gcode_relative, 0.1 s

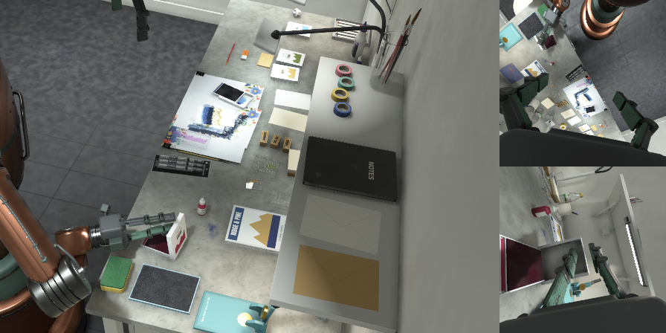R 459 -387 112, 94 -33 9, -6 10 99, 31. L 502 -95 569, 0 0 -100, 0 100 0, 138. Camera 37 -1219 1355, 44 53 -73, 83 -54 11

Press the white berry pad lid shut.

T1 G91 G1 X0.0 Y0.0 Z0.0 A0.0 B0.0 C0.0 S34.0
